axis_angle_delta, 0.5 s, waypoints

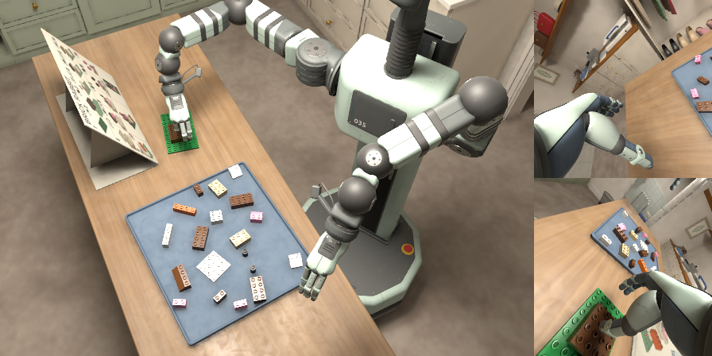R 297 -510 65, 0 -1 -100, 66 75 -1, 58, tips 13 4 104, 20 75 105, 5 75 105, -8 34 55. L 570 91 272, 0 0 -100, -100 0 0, 81, tips 13 10 103, 18 -89 104, 3 -89 105, -11 -90 102. Base. Camera 1022 268 1280, -48 -32 -82, -56 83 0

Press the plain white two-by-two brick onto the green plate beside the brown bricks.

right position: 11.0 15.7 1.1; rotation: 0.06 0.00 -1.00 1.9; gripper: 5.2; thumb: 0.0 0.3 0.0; index: 0.0 -0.3 0.0; middle: 0.0 -0.4 0.0; ring: 0.0 0.1 0.0
left position: 0.0 0.0 0.0
